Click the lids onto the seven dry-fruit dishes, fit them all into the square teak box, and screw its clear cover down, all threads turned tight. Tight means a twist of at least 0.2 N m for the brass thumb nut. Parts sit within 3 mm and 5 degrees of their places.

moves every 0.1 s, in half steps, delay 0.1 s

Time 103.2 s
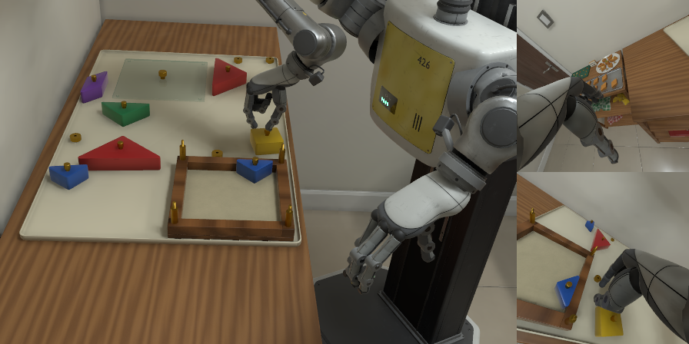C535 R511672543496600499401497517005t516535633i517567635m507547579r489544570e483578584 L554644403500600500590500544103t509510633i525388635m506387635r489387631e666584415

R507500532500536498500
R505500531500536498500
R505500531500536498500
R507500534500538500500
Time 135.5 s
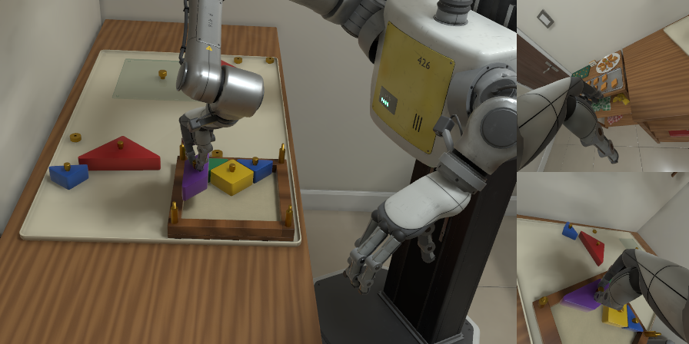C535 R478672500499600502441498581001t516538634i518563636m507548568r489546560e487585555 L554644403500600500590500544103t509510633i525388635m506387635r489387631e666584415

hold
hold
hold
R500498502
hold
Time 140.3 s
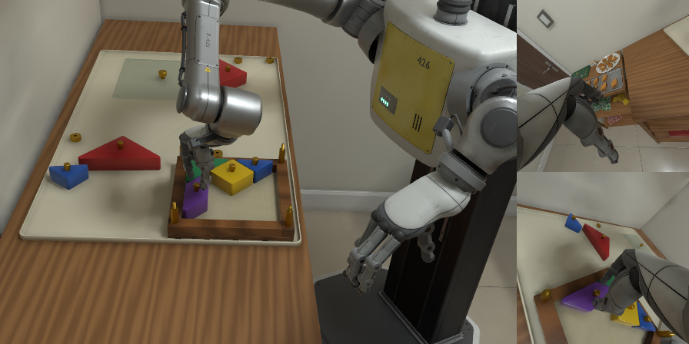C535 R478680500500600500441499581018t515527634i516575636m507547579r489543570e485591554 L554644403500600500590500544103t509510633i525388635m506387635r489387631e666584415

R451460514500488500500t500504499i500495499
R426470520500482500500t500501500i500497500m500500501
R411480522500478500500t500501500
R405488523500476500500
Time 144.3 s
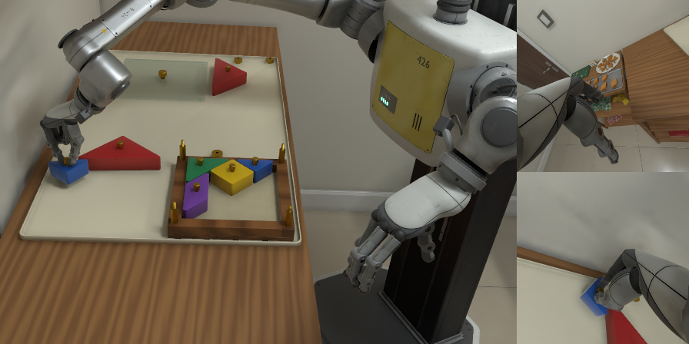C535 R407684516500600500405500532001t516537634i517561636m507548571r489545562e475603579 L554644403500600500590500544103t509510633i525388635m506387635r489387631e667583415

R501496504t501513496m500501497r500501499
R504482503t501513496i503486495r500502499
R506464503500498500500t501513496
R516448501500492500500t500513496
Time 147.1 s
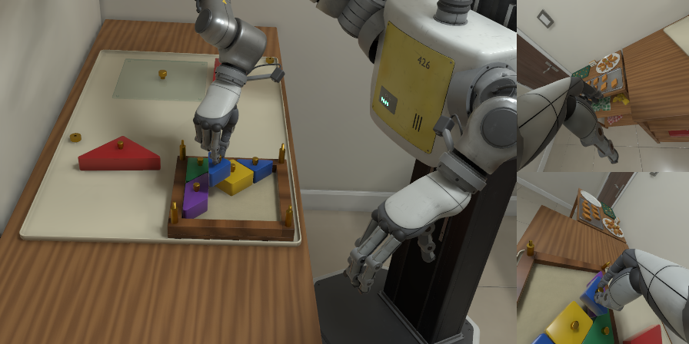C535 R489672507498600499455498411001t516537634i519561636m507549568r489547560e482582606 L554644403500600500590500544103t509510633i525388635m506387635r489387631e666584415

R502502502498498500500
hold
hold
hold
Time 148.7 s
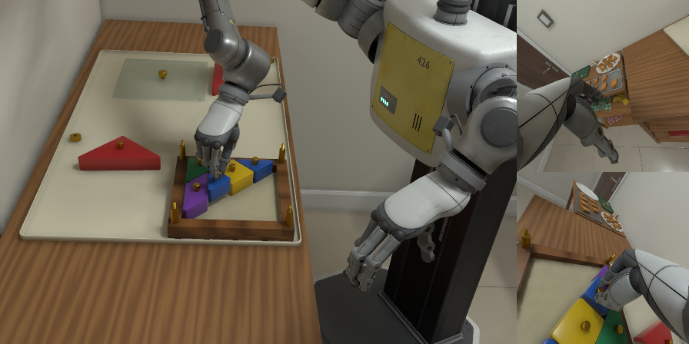C535 R489682507496600498449497414001t516537634i519561636m507549568r489547560e478589602 L554644403500600500590500544103t509510633i525388635m506387635r489387631e666584415

R502498502t504513496i501486495
hold
Rt504513496
R500500502t504513496
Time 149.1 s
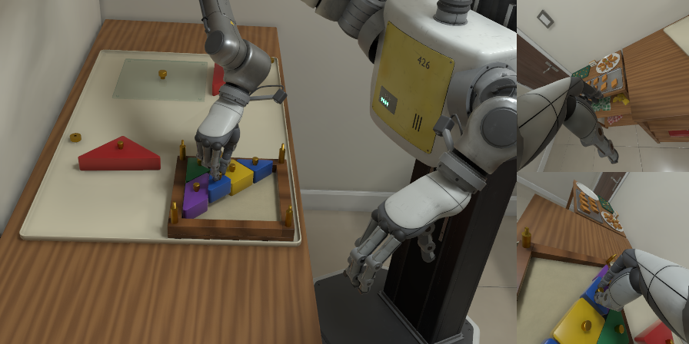C535 R489682507496600498449496414001t516537634i518561636m507549568r489547560e478589601 L554644403500600500590500544103t509510633i525388635m506387635r489387631e666584415

R502506502500498502500t504513496
R502512502t504513496
R502514502t504513496
R501514504500498502500t503509498i501490497
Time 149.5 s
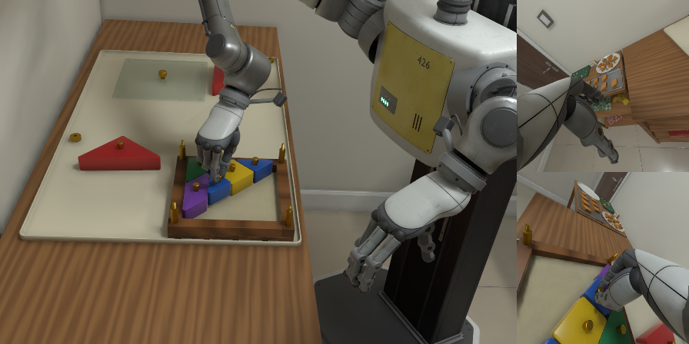C535 R489684507495600498450496414001t516537634i518561636m507549568r489547560e478590601 L554644403500600500590500544103t509510633i525388635m506387635r489387631e666584415

Rt501503499i500497499
R502498502t500499500i500501500
hold
R500496502t500499500i500501500
R500494502
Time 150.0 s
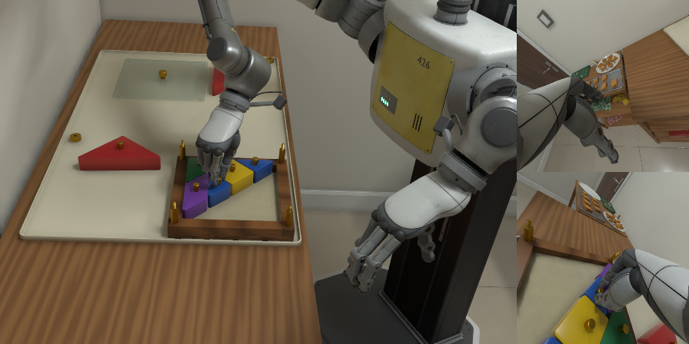C535 R489685507495600498450496413004t516535634i517563636m507549568r489547560e477592601 L554644403500600500590500544103t509510633i525388635m506387635r489387631e666584415

R502494502t500497500i500503500
Rt499493499i499508499m500500502r500498504
Rt498491499i499511499m500499508r500499505
Rt499494500m500499505r500499506
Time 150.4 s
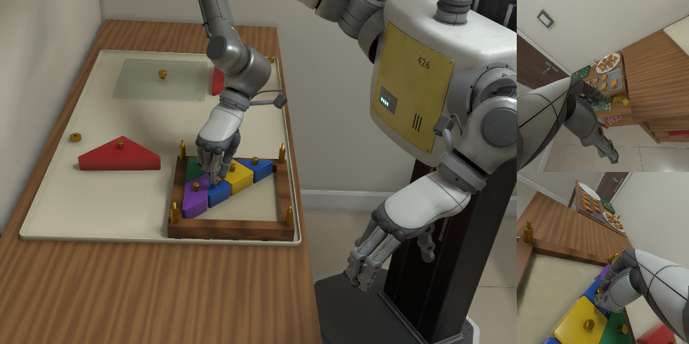C535 R489685507495600498450496413008t516532634i517566636m507549568r489547561e478591601 L554644403500600500590500544103t509510633i525388635m506387635r489387631e666584415

Rm500497505r500499506
R500494502i500501500m500498504r500499505e503490496
R502478502t500501500r500498504
R499462506500502500500r500499503
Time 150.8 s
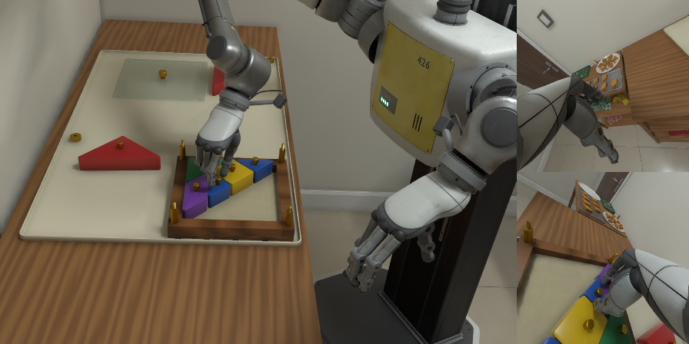C535 R489684507495600498451496413017t515526634i516575635m507546576r489545569e478590601 L554644403500600500590500544103t509510633i525388635m506387635r489387631e666584415

R486452514500510500500m500501502
R468456521500518498500t500502500i499499500m500502503
R448466532498528498500i500499500
R435476540498534498500t500506499i500495499m500501500r500500499
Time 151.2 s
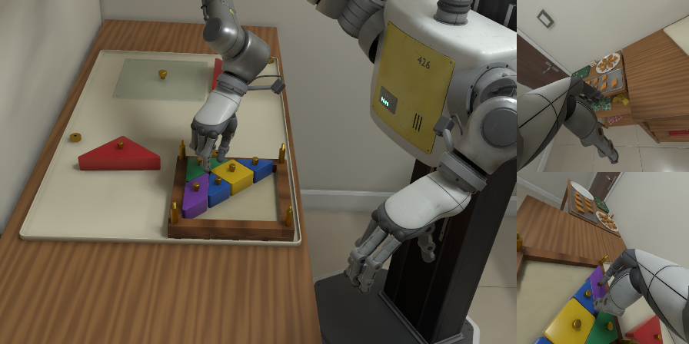C535 R485675509495600498444496417017t515527634i516575635m507546579r489544571e481584605 L554644403500600500590500544103t509510633i525388635m506387635r489387631e666584415

R428484545498538498500t500501500i500499500m500500501r500499500
R428490545500538498500t500501500i500499500e508496528
R428494545500538498500t500505499i501495499m500500499r500500499
R428496543500538498500t500499500i500500501m499500500r500501500
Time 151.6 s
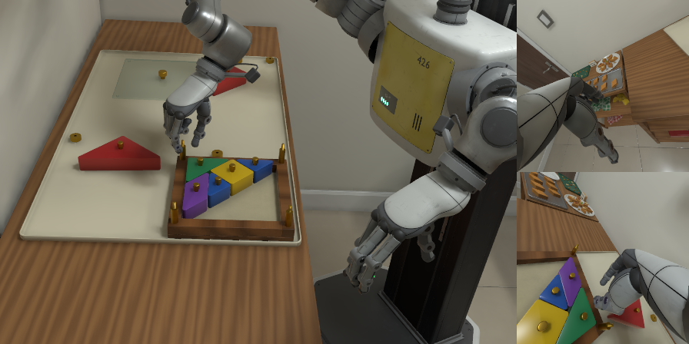C535 R470672518497600498424497435013t515530634i516573635m507547580r489543571e483584614 L554644403500600500590500544103t509510633i525388635m506387635r489387631e666584415

R428498545500538498500t500504499i500496499m500500499r500501499
R428500545500538500500t499497501i499502501m500500501r500500501
R428504545500540500500
R428506545500540500500
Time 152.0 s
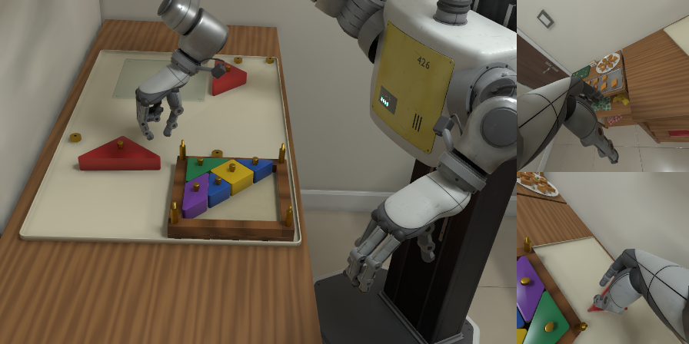C535 R454672527498600499408498460009t516533633i517570635m507547579r489544571e483585618 L554644403500600500590500544103t509510633i525388635m506387635r489387631e666584415

R430510543500538498500e493510491
R432518542502536498500e492508487
R442528535502532500500
R455536529502524502500
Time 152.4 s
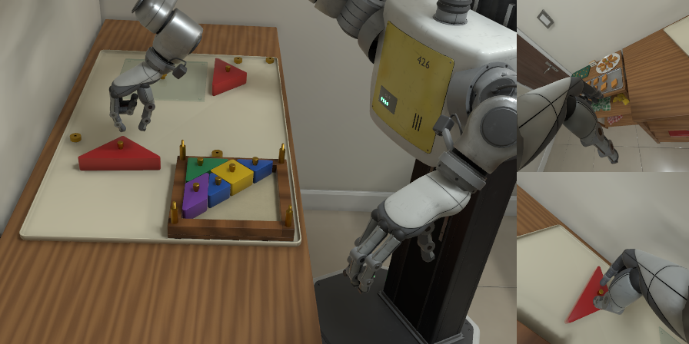C535 R438674537500600500401500488013t515530634i516572636m507547580r489543571e482587617 L554644403500600500590500544103t509510633i525388635m506387635r489387631e666584415

R475536518500514502500
R490528509500506500500
R497514504
hold
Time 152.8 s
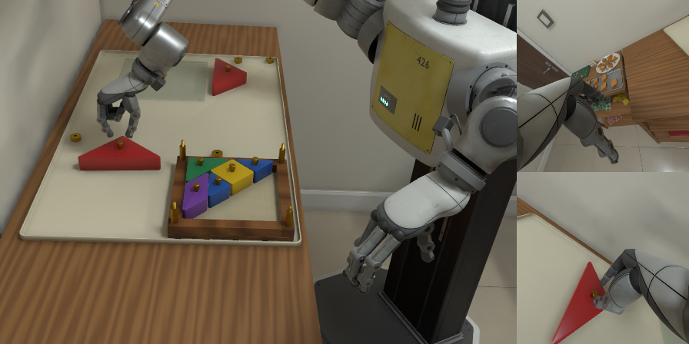C535 R431682541501600500400501501013t515530634i516572636m507547580r489543571e480591615 L554644403500600500590500544103t509510633i525388635m506387635r489387631e666584415

hold
hold
hold
R502510502
R504522503t500502500i500497500
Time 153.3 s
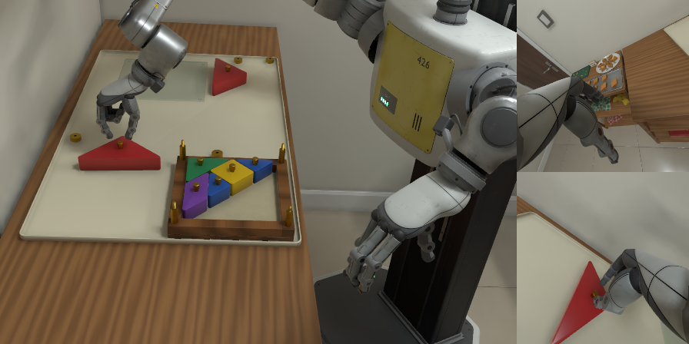C535 R431683541500600500400500501013t515530634i516572636m507547580r489543571e480592615 L554644403500600500590500544103t509510633i525388635m506387635r489387631e666584415

R502526502t501506500i501493500
R502520502
R502510502t501505500i501493500
Rt501504500i501493500
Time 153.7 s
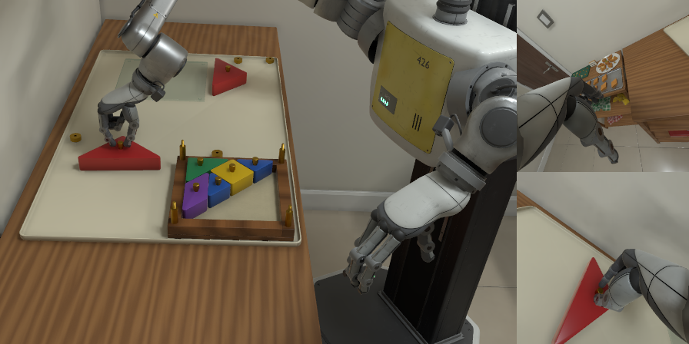C535 R431688541500600500400500501005t516535634i517566636m507547580r489543571e479594614 L554644403500600500590500544103t509510633i525388635m506387635r489387631e666584415

Rt500499500i500494500
Rt500502500i500496499
Rt501507498i501492497m500500499r500500498
Rt501513496i502489495m500500496r500500497
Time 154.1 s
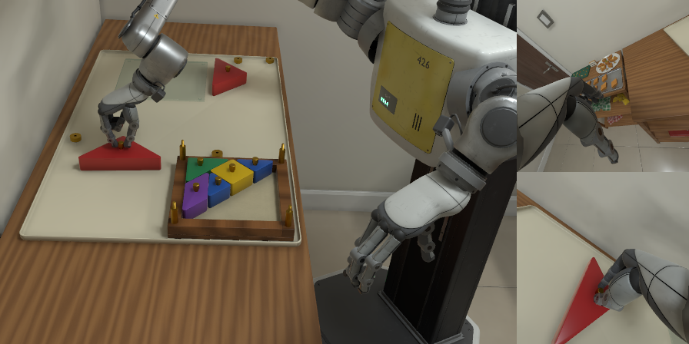C535 R431688541500600500400500501003t516535635i517562636m507547580r489543571e479594614 L554644403500600500590500544103t509510633i525388635m506387635r489387631e666584415

Rt501515495i502488495r500500497
Rt501515495i502487495m500500496r500500497
R500494500t501514496m500500497r500500497
R500488500t501513496m500500497r500500497
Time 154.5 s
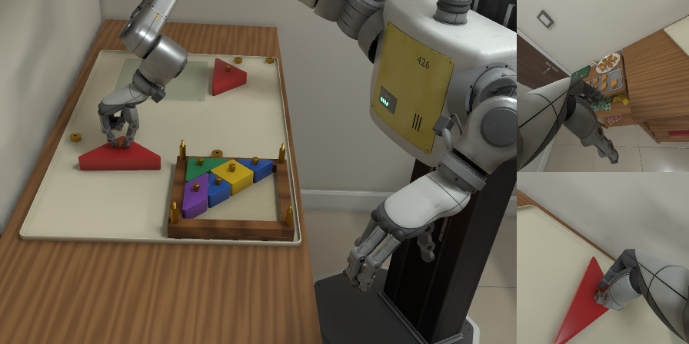C535 R431688541500600500400500501001t516537634i517562635m507547576r489544568e479594614 L554644403500600500590500544103t509510633i525388635m506387635r489387631e666584415

R502480502t501513496m500500497r500500497
R502478502t501513496m500500497r500501497
R502482502t501513496m500500497r500501497
Rt501514496m500500497r500501497
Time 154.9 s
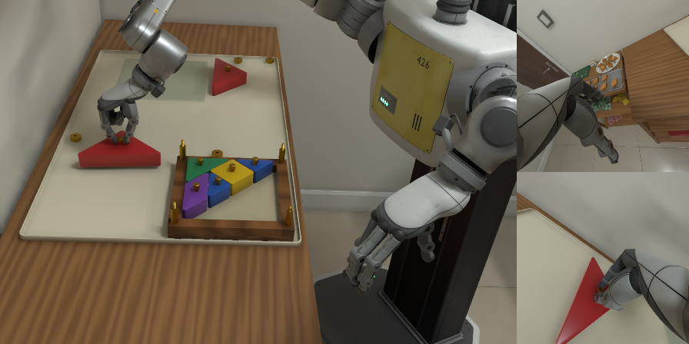C535 R431685541500600500400500501001t516537634i517562635m507547572r489544564e479593615 L554644403500600500590500544103t509510633i525388635m506387635r489387631e666584415

Rt501514496m500500497
Rt501514496m500501497r500501498
R502498500t501513496
Rt501513496r500502499
Rt501513496
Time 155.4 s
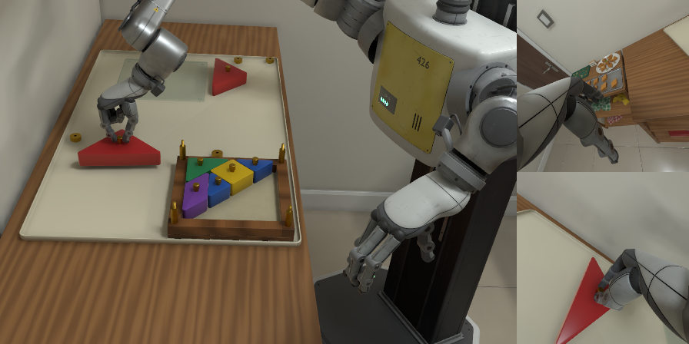C535 R431684541500600500400500501001t516537634i517562635m507548568r489545561e479593615 L554644403500600500590500544103t509510633i525388635m506387635r489387631e666584415

R502496502t501513496
R502484502t500514496
R502466502t500514496
R506448501t500514496
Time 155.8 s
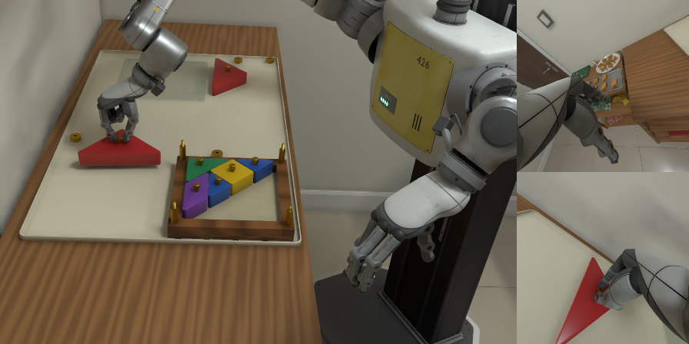C535 R431683541500600500400500501001t516537634i517562635m507548568r489547560e480592615 L554644403500600500590500544103t509510633i525388635m506387635r489387631e666584415

R511436498500496500500t500514496
R519430493500490500500t500514495
R532432489500484500500t500514495e518468515
R547450483500476498500t500514495e516474515
